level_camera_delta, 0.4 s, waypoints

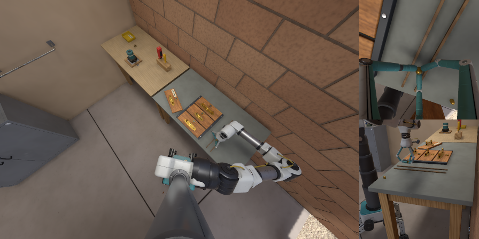R 329 1103 219, 0 100 0, 62 0 -79, 12, tips 0 -12 167, 10 6 167, -12 7 167. Base. Camera 1124, -1 93 36, 100 1 0

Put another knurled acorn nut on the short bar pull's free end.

R454480580500379500488t500504497i493497496m507495496 B500500500
